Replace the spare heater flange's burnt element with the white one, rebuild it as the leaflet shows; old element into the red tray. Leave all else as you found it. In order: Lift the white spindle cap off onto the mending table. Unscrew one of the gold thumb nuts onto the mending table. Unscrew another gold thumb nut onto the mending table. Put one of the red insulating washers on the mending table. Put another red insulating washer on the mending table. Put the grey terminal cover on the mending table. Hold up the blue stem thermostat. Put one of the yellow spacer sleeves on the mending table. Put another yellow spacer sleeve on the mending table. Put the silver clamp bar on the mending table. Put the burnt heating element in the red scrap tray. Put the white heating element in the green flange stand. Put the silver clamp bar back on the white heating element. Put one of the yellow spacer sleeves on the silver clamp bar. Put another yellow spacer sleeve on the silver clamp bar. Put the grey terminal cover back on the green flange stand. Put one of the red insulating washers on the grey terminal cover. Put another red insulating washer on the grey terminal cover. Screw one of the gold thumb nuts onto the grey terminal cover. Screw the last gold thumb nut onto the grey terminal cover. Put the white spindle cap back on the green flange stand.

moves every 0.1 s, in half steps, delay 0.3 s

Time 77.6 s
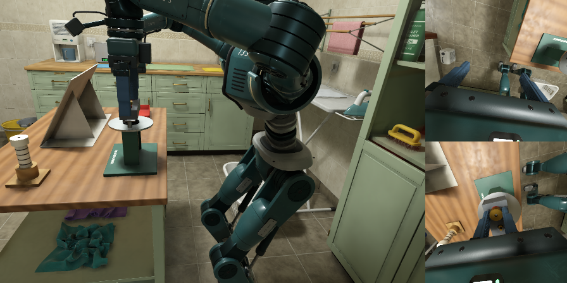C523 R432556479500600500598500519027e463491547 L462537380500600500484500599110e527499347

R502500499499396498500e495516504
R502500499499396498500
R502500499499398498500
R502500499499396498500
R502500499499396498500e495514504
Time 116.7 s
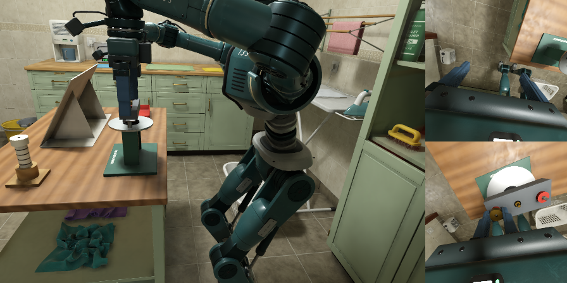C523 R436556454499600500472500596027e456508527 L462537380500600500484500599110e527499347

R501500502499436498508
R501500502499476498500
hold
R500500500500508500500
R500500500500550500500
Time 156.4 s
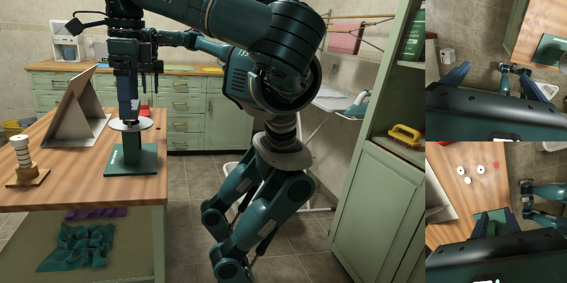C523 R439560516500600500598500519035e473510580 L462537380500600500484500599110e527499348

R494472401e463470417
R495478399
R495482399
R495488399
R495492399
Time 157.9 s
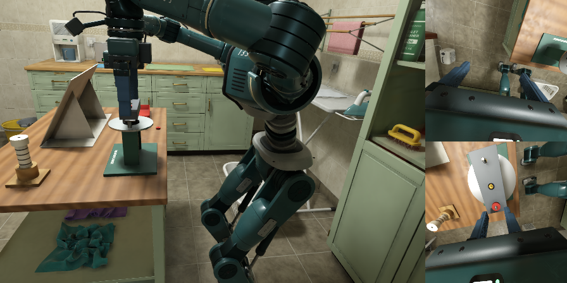C523 R437549454500600500598500519035e458502526 L462537380500600500484500599110e527500348

hold
R500512500
R501526502
R501538502
R501544502
R500536500
R500524500
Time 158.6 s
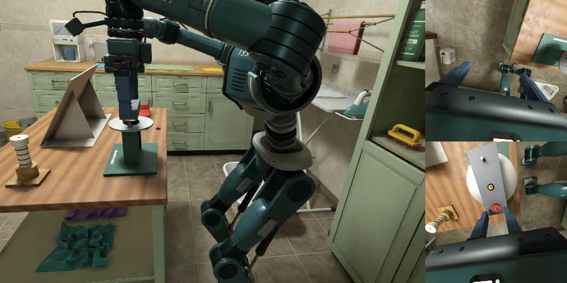C523 R437554455500600500598500519035e457504527 L462537380500600500484500599110e527500347

R500510500
hold
R500504500500500500465
hold
hold
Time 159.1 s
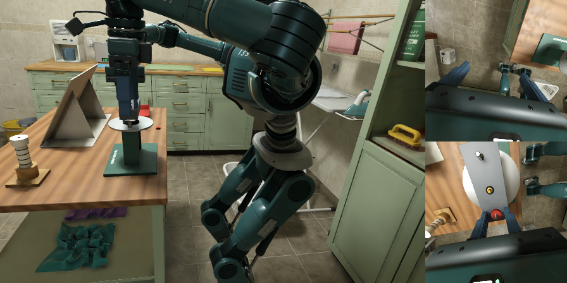C523 R437559455500600500598500519035e456507527 L462537380500600500484500599110e527500347

hold
hold
hold
R500490500
R500472500
R500452500
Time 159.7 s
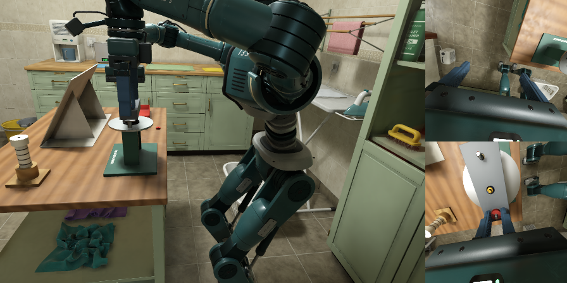C523 R436559455499600500598501519021e456506528 L462537380500600500484500599110e527500347

R501442502
R496442514
R495450531
R491472557e507480548
R488492580
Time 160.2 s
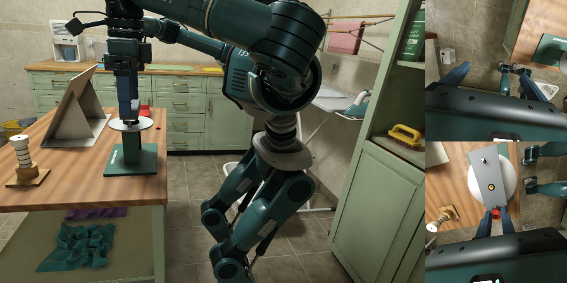C523 R436547456500600500598500519021e458501528 L462537380500600500484500599110e527500348

R484512595
R484528600502500499500
R485540597
R486544595
R486548595
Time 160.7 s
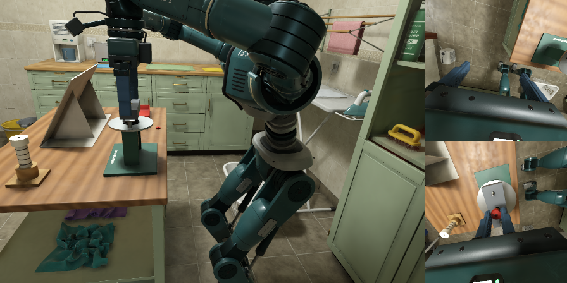C523 R433547477500600500598500519021e460501547 L462537380500600500484500599110e527500348

R486550593
R486554588
R486556588
R486558588e534526560
R488560586e534524554
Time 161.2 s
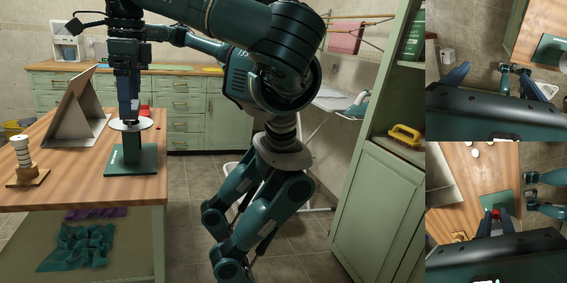C523 R429560502500600500598500519021e465510568 L462537380500600500484500599110e527500347

R488562586
R487564584500500500500
R488568581
R488570580
R488570575
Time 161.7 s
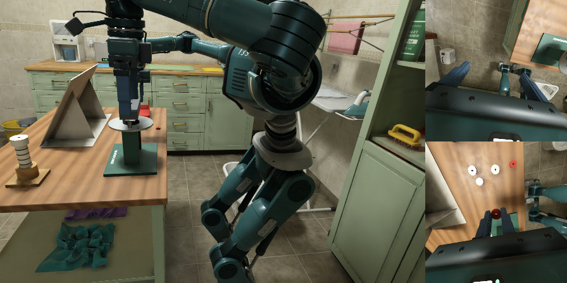C523 R425576526500600500598500519021e474518582 L462537380500600500484500599110e527499347

R488576573
R488582569
R492584559
R494576540
R497564522e497512497
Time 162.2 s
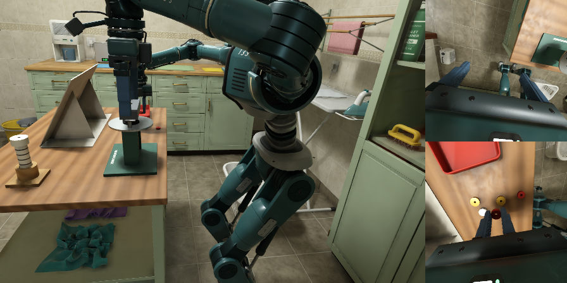C523 R421597546500600500598500519021e481526589 L462537380500600500484500599110e527499347

R499544509
R499526503500500500514
hold
hold
hold
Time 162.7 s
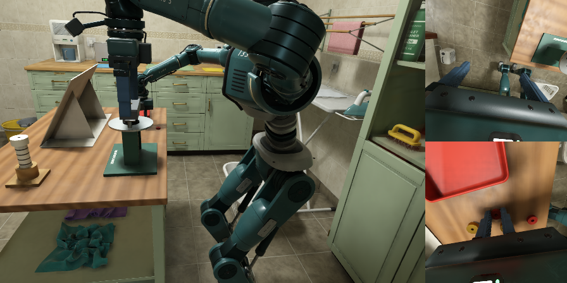C523 R420612552500600500598500519022e480530589 L462537380500600500484500599110e527500348

hold
hold
R499486498500500500535
R501468496
R503442482
R506422467
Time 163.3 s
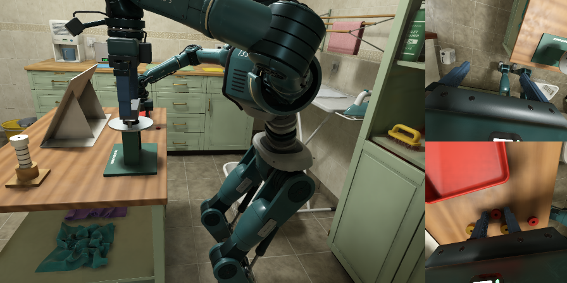C523 R420612552500600500598500519035e480530589 L462537380500600500484500599110e527500348

R506414448
R510420432
R510428421
R511430417
R513434416
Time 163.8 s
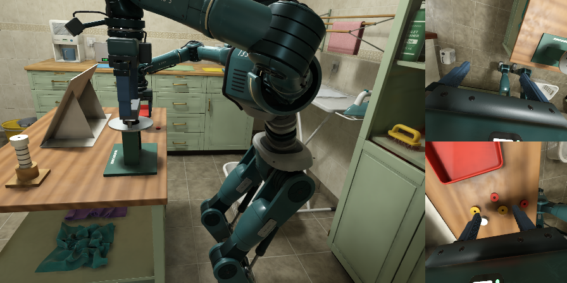C523 R422594543500600500598500519070e480524588 L462537380500600500484500599110e527500348

R514440414e466470460
R514444412e464468455
R512442408e462472447
R514444407e462474441
R515448409e465472438
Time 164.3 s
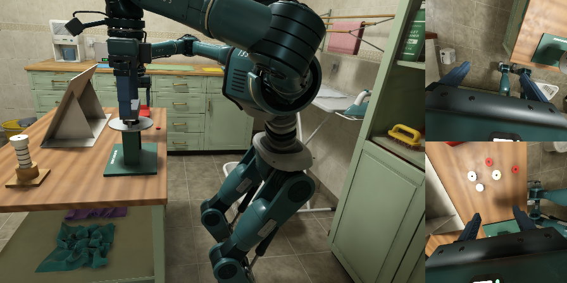C523 R425576521500600500598500519070e471516578 L462537380500600500484500599110e527499348

R514448405e468468433
R514450405
R513452403
R514456405
R514458407
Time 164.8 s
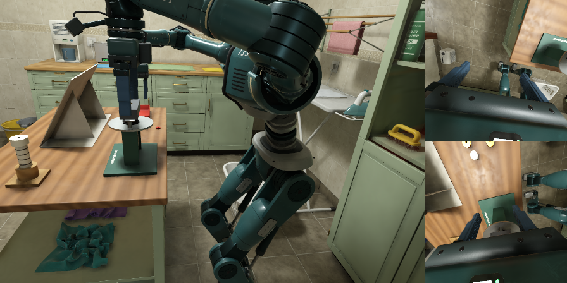C523 R430561495500600500598500519070e462508561 L462537380500600500484500599110e527500348

R514462414
R510476434
R506490458
R502496480
hold
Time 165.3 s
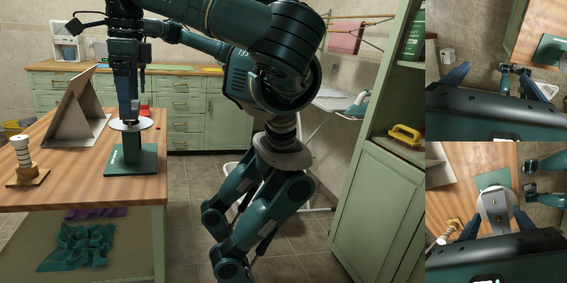C523 R434550471500600500598500519070e458503540 L462537380500600500484500599110e527499348

hold
hold
hold
hold
hold
R500514500
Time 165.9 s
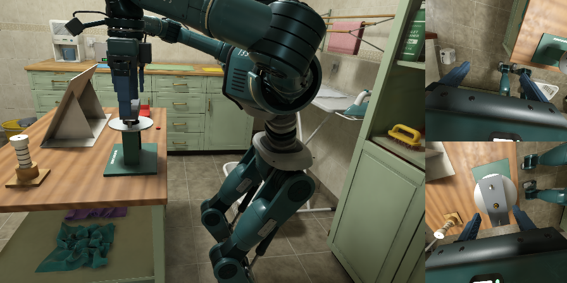C523 R434549467500600500598500519070e458503538 L462537380500600500484500599110e527500347

R500530500
R501552502
R501568502
R500560500
R500538500e498510501
R502518499
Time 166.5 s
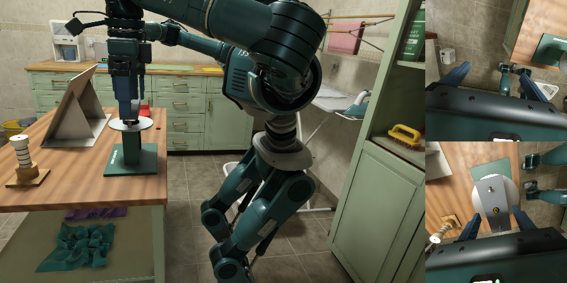C523 R434560467500600500598500519070e456508539 L462537380500600500484500599110e527500347

hold
R500500500
R500500500500500500460
R500500500500500500460
R500500500500500500460
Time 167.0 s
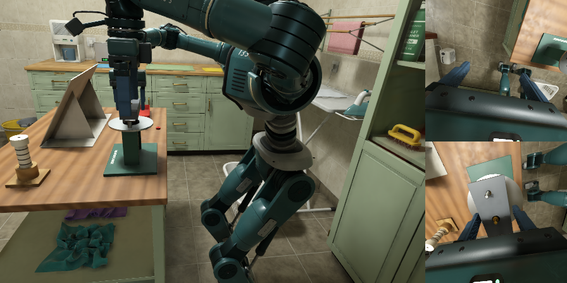C523 R434565467500600500598500519070e456509539 L462537380500600500484500599110e527500348

R500500500500500500460
R500500500500500500490
R500500500500500500490
R500500500500500500490
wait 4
R500486500
R500470500
R500454500
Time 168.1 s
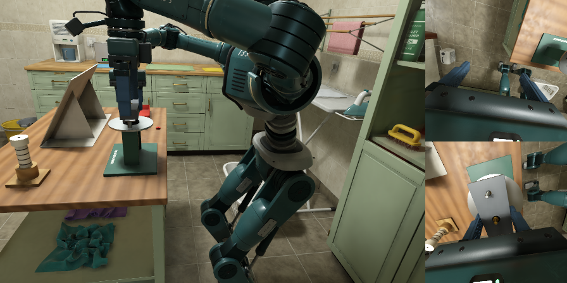C523 R434565467500600500598500519056e456509539 L462537380500600500484500599110e527500348

R498444501
R500438500
R501438502
R499440517
R498442534
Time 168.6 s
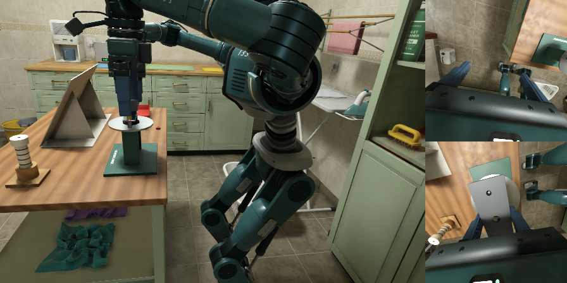C523 R434554467500600500598500519056e457504539 L462537380500600500484500599110e527500348

R499458561
R500476584
R498500597
R498520597
R498542593e526524582
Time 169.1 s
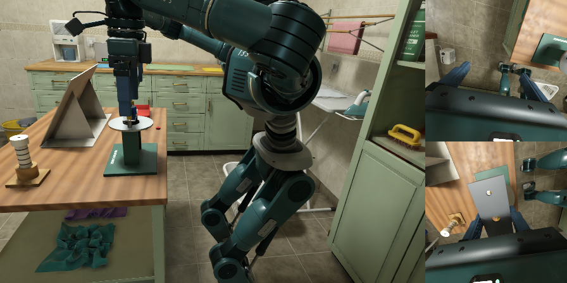C523 R434540477500600500598500519056e461499549 L462537380500600500484500599110e527500348

R498556587e528526575
R499568576
R500578565
R499584555
R499588549
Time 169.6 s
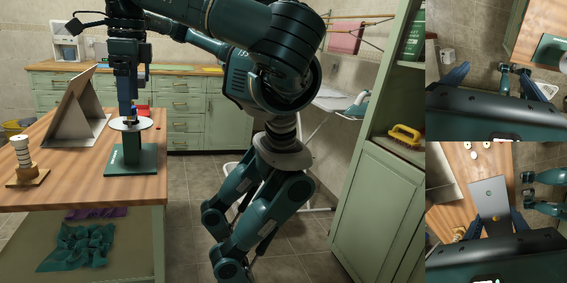C523 R433550502500600500598500519056e467506570 L462537380500600500484500599110e527500347

R501596542
R502596531
R502598525
R500598519e505534509
R500602515e499534503
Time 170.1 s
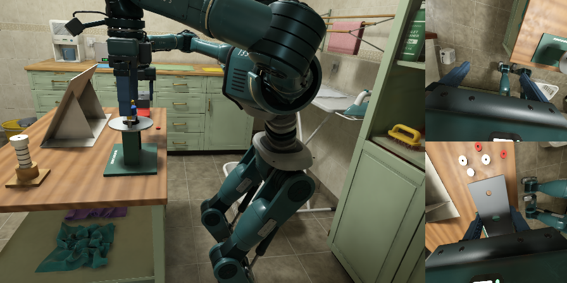C523 R433574515500600500598500519056e472518580 L462537380500600500484500599110e527500347

R499598511e496534495
R500582506e496528495
R501566502
R500542500
R500524500500500500514
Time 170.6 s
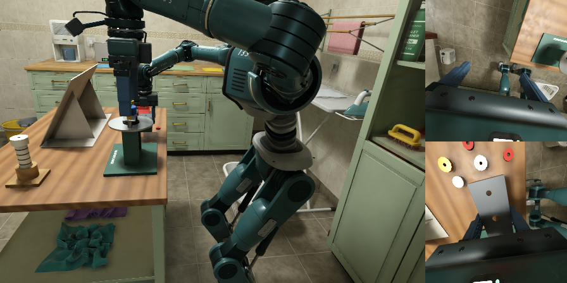C523 R433601520500600500598500519056e472527580 L462537380500600500484500599110e527499347

R500510500
hold
hold
hold
hold
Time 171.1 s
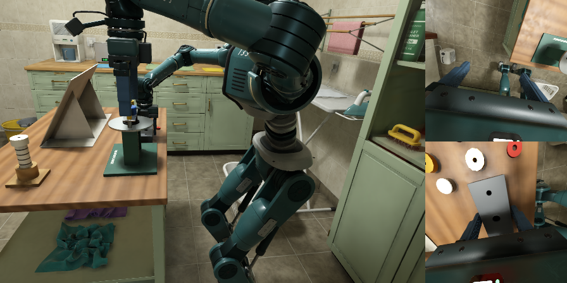C523 R433610520500600500598500519070e472530579 L462537380500600500484500599110e527499347

L497496511500498500460
L492492528500496500460
L483496552500492500460
L476500575500488500460
L472506591500484500462
L471508593500482500500e443470545
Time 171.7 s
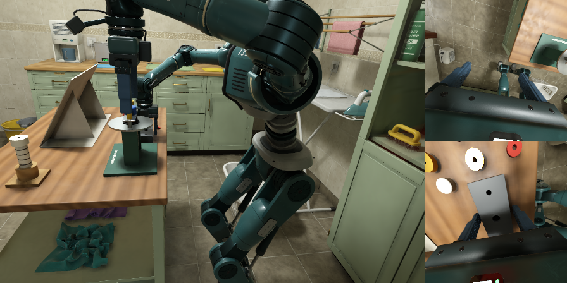C523 R433610520500600500598500519070e472530579 L460536384500600500482500598095e523497350

L470510596502478499500e443468552
L468512598500476500500e442472556
L470514596501476502500e443480558
L472514595503476501500e446484561
L472514595503474501500e446486568
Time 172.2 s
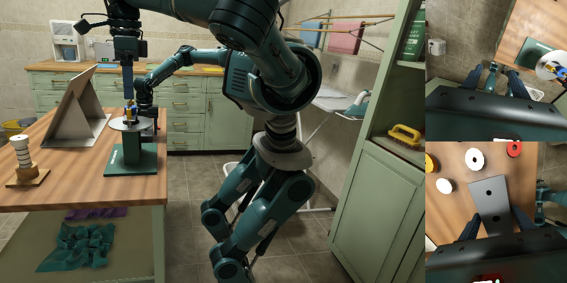C523 R433610520500600500598500519070e472530579 L452538409500600500465500594053e507490363

L470514596500474500500e448488573
L470516596500476500500e451492577
L472516595503476501500e455496577
L470518596503478501500e459502580
L471518593501480502500e462506584
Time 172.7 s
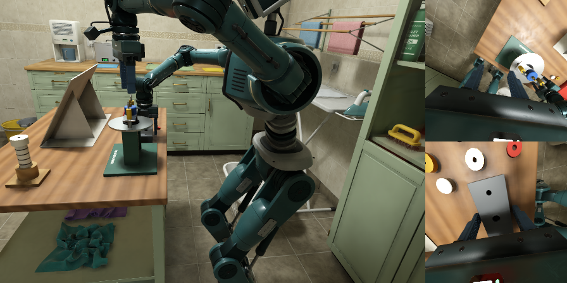C523 R433610520500600500598500519070e472530579 L444542435501600499444501583053e492486382

L472520589501482502500e467510582
L476518581502486499500e472514576
L481516559502492499500
L488512535501496502500
L495508516
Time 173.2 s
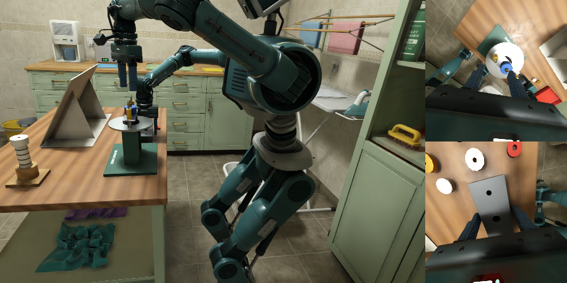C523 R433610520500600500598500519070e472530579 L436547460500600500429501570053e482488404

hold
hold
hold
hold
hold
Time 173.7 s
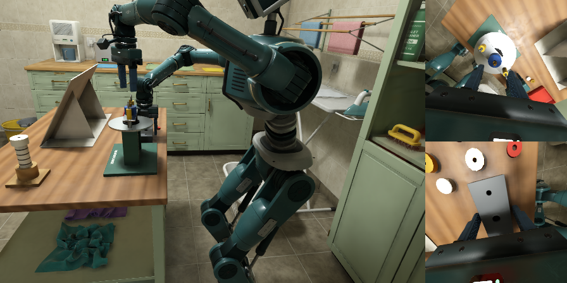C523 R433610520500600500598500519070e472530579 L434549467500600500427500568053e481490409

hold
L500510500
L502522499
L503542497
L505560496
L501568497e490524495
L499564498e492520501
L500546500e494518500
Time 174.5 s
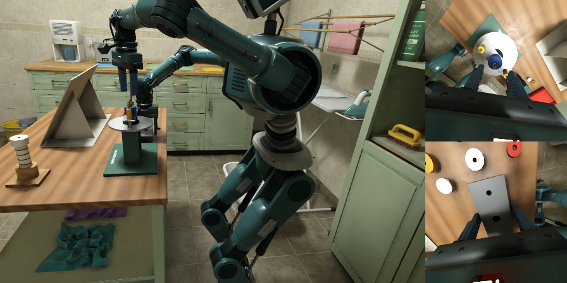C523 R433610520500600500598500519070e472530579 L434556466500600500427500568053e479493407

L503530501e494514500
L500514500
hold
hold
L500498500500500500460
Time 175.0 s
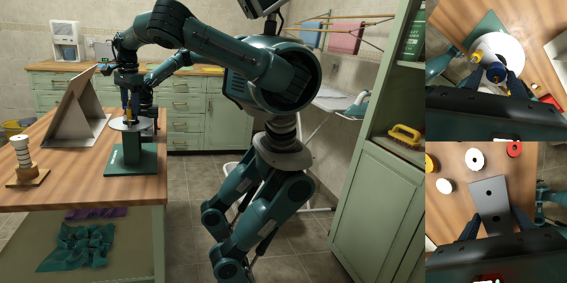C523 R433609520500600500598500519070e472530579 L435568466500600500427500568053e478497407

L500498500500500500460
L500500500500500500460
L500500500500500500460
hold
hold
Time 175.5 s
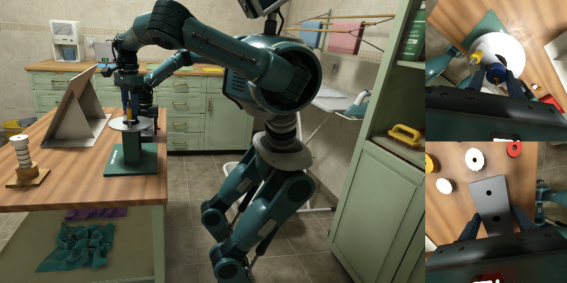C523 R433610520500600500598500519070e472530579 L435569466500600500427500568040e478497407

L500486500
L500470500
L500454500
R500498500 L500442500
R500486500 L500436500
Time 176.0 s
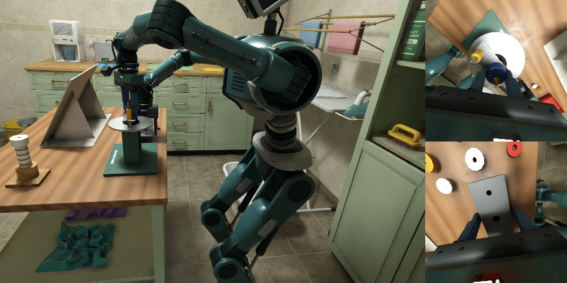C523 R433610520500600500598500519070e472530579 L435566466500600500427500568039e478496407

R500468500500500500460 L500438500e514470506
R500438494 L502438499
R500414485 L502436499
R497404472 L503430491
R497404457500500500500 L507424477
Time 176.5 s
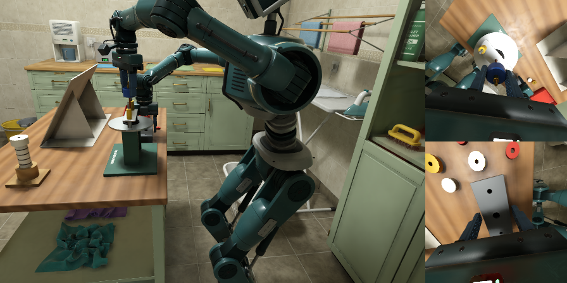C523 R433602519500600500598500519057e472528580 L435549466500600500427500568039e481489408

R497410446 L514426451
R498412440e474458458 L522434430e534466447
R498414434e472454450 L526444416e538470435
R497418432 L528454411e538480429
R496420428 L528464405e541490424
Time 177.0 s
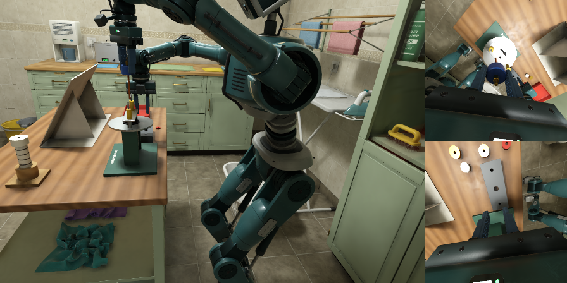C523 R432577507500600500598500519030e468518574 L437530456499600500427500568039e487481401

R497424425 L530472402e545496423
R497430425 L532480402e546502427
R496438430 L531482400e548506428
R497458446 L529488400e548512432
R499476463 L530492398e550516434
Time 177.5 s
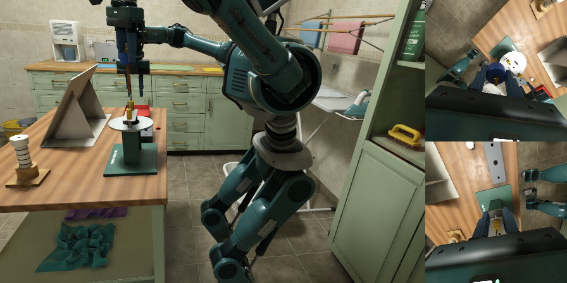C523 R432555488500600500598500519030e461507557 L446521431500600500427499568039e499479380

R499492484 L531496400e551520437
R500498494 L531500400e553524441
L532506402497498499500e552528446
L529512400e551534448
L527522407e548538453
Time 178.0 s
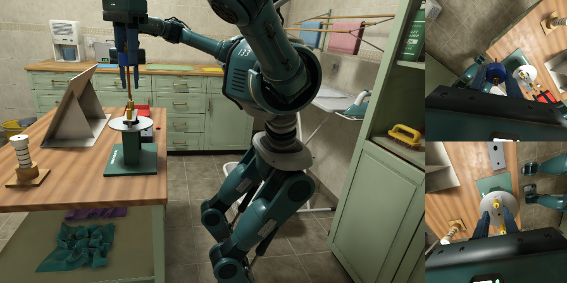C523 R432549479500600500598500519030e459503549 L454519404500600501427499569039e514484362

L524532419e544538461
L515534447e531528473
L507528475500500500500
L502516493
hold
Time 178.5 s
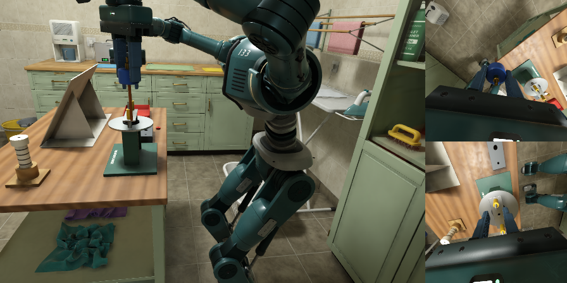C523 R432549479500600500598500519030e459503549 L461526381500600500427500568039e526493350

L500500500
hold
R500502500
R500514500
R501530502
R501554502
R501572502
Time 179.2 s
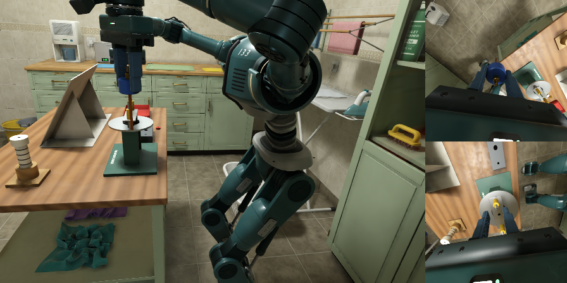C523 R432550479500600500598500519030e459504549 L462528380500600500427500568039e526494350

R500562500
R500542500
R502520499
hold
hold
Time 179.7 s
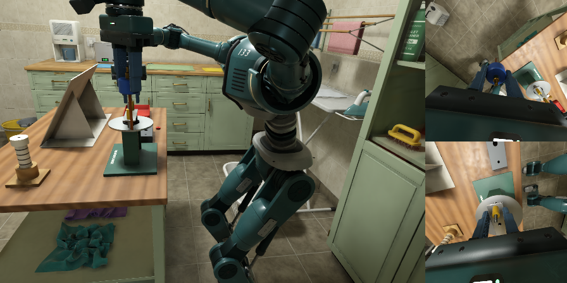C523 R432564479500600500598500519030e458511550 L462528380500600500427500568039e526494350

R500500500500500500470
hold
hold
hold
hold
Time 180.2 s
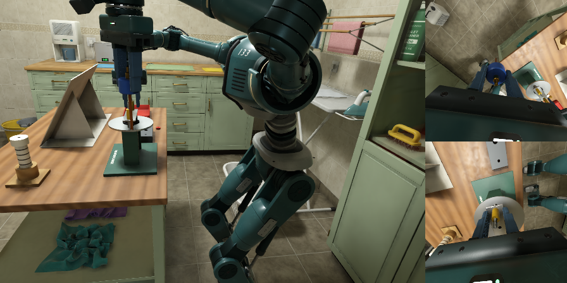C523 R432566479500600500598500519021e458511550 L462528380500600500427500568039e526494350

hold
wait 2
R500484500
R500466500
R500448500
R500440500
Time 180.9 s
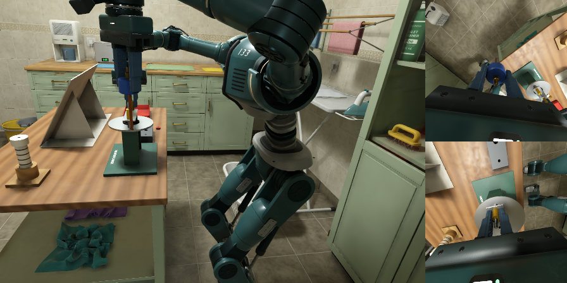C523 R432566479500600500598500519015e458511550 L462528380500600500427500568039e526494350

R500438500
R500446506
R500474527
R501504554
R504530578
